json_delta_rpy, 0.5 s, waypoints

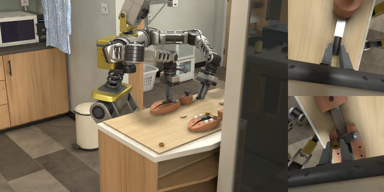R 333 -158 63, 0 0 -100, 80 -59 0, 20. L 458 22 25, -20 -37 -91, -88 48 0, 17. Base. Camera 897 -1921 712, -35 88 -33, 93 37 1

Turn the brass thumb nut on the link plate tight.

{"right": {"position": {"x": 0.9, "y": 0.2, "z": -0.2}, "rotation": {"roll": -0.1, "pitch": 0.0, "yaw": -64.1}, "grip": 0.00}, "left": {"position": {"x": 0.0, "y": -0.2, "z": -0.3}, "rotation": {"roll": 0.0, "pitch": 0.0, "yaw": -0.2}, "grip": 0.11}}
